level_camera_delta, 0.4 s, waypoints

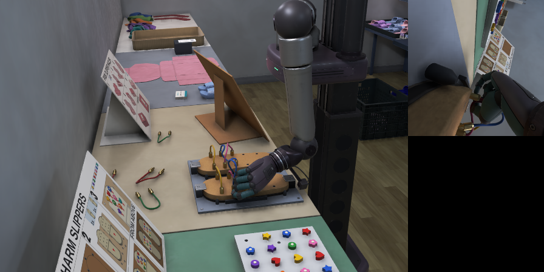R 49 645 1044, -87 40 28, -31 1 -95, 0, tips 16 37 106, 21 58 109, 6 45 64, -10 43 57, -22 42 51. Base. Camera 689, -2 42 91, 100 4 0

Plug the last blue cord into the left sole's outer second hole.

R502505503500500500501t504519487i501480486m500500499r500500499l500499500 B500500500
